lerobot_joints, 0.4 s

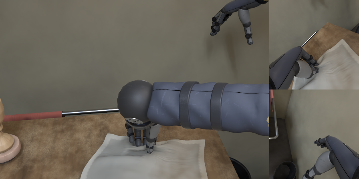R joints 24 -6 -55 108 -15 -105 50, 433 79 922, 0 0 -100, 100 0 0, 96, tips 15 -12 123, 21 106 124, 4 106 125, -13 107 122, -28 104 102. L joints -5 59 2 74 98 -68 -81, 410 509 807, 0 0 -100, -58 82 0, 0, tips 15 -37 125, 21 -52 126, 5 -51 125, -13 -47 122, -28 -48 109. Torso joints 743. Camera 82 928 1302, 56 -63 -54, -76 -65 -3
{"right_j1.pos": 24.2, "right_j2.pos": -6.5, "right_j3.pos": -54.8, "right_j4.pos": 108.2, "right_j5.pos": -14.7, "right_j6.pos": -105.4, "right_j7.pos": 49.8, "right_grip.pos": 100, "right_thumb_x.pos": 14.9, "right_thumb_y.pos": -12.0, "right_thumb_z.pos": 123.1, "right_index_x.pos": 21.1, "right_index_y.pos": 105.6, "right_index_z.pos": 124.2, "right_middle_x.pos": 3.9, "right_middle_y.pos": 106.3, "right_middle_z.pos": 125.3, "right_ring_x.pos": -12.6, "right_ring_y.pos": 106.7, "right_ring_z.pos": 121.6, "right_little_x.pos": -28.2, "right_little_y.pos": 104.3, "right_little_z.pos": 102.2, "left_j1.pos": -5.2, "left_j2.pos": 59.0, "left_j3.pos": 2.1, "left_j4.pos": 74.0, "left_j5.pos": 98.4, "left_j6.pos": -68.5, "left_j7.pos": -80.8, "left_grip.pos": 0, "left_thumb_x.pos": 14.6, "left_thumb_y.pos": -37.0, "left_thumb_z.pos": 125.3, "left_index_x.pos": 21.1, "left_index_y.pos": -52.0, "left_index_z.pos": 126.1, "left_middle_x.pos": 5.1, "left_middle_y.pos": -51.4, "left_middle_z.pos": 125.3, "left_ring_x.pos": -12.5, "left_ring_y.pos": -47.4, "left_ring_z.pos": 122.0, "left_little_x.pos": -27.6, "left_little_y.pos": -48.5, "left_little_z.pos": 109.3, "t1.pos": 742.5}

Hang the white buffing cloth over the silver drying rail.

{"right_j1.pos": 24.2, "right_j2.pos": -6.3, "right_j3.pos": -54.7, "right_j4.pos": 108.4, "right_j5.pos": -14.6, "right_j6.pos": -105.5, "right_j7.pos": 49.7, "right_grip.pos": 100, "right_thumb_x.pos": 14.9, "right_thumb_y.pos": -12.0, "right_thumb_z.pos": 123.1, "right_index_x.pos": 21.1, "right_index_y.pos": 105.6, "right_index_z.pos": 124.3, "right_middle_x.pos": 3.9, "right_middle_y.pos": 106.3, "right_middle_z.pos": 125.3, "right_ring_x.pos": -12.6, "right_ring_y.pos": 106.7, "right_ring_z.pos": 121.6, "right_little_x.pos": -28.2, "right_little_y.pos": 104.3, "right_little_z.pos": 102.2, "left_j1.pos": -6.8, "left_j2.pos": 61.4, "left_j3.pos": 4.2, "left_j4.pos": 77.6, "left_j5.pos": 99.3, "left_j6.pos": -69.5, "left_j7.pos": -77.4, "left_grip.pos": 0, "left_thumb_x.pos": 19.6, "left_thumb_y.pos": -77.7, "left_thumb_z.pos": 103.8, "left_index_x.pos": 19.1, "left_index_y.pos": -30.9, "left_index_z.pos": 115.7, "left_middle_x.pos": 5.0, "left_middle_y.pos": -40.3, "left_middle_z.pos": 119.5, "left_ring_x.pos": -12.5, "left_ring_y.pos": -47.3, "left_ring_z.pos": 122.0, "left_little_x.pos": -27.5, "left_little_y.pos": -48.4, "left_little_z.pos": 109.3, "t1.pos": 742.4}
